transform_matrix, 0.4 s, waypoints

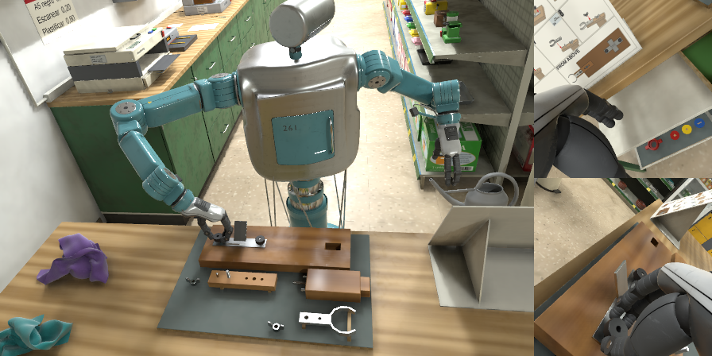R 475 -289 64, 1 0 -100, 20 98 0, 19, tips 16 30 124, 24 64 125, 6 64 125. L 330 388 82, -13 0 -99, -99 0 13, 96, tips 15 12 123, 21 -106 124, 4 -106 125. Base. Camera 1286 -91 812, -81 -4 -58, 5 99 -13
right matrix: -0.981 0.196 0.005 0.475 0.196 0.981 -0.003 -0.289 -0.006 -0.002 -1.000 0.064; gripper: 0.019; thumb: 0.016 0.030 0.124; index: 0.024 0.064 0.125; middle: 0.006 0.064 0.125
left matrix: -0.001 -0.992 -0.127 0.330 -1.000 0.002 -0.005 0.388 0.005 0.127 -0.992 0.082; gripper: 0.096; thumb: 0.015 0.012 0.123; index: 0.021 -0.106 0.124; middle: 0.004 -0.106 0.125
base: 0.000 0.000 0.000

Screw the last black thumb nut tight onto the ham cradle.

right matrix: -0.980 0.196 0.006 0.475 0.196 0.981 -0.004 -0.292 -0.007 -0.003 -1.000 0.064; gripper: 0.004; thumb: 0.014 0.046 0.118; index: 0.023 0.058 0.123; middle: 0.006 0.056 0.122
left matrix: -0.001 -0.992 -0.127 0.330 -1.000 0.002 -0.004 0.388 0.005 0.127 -0.992 0.082
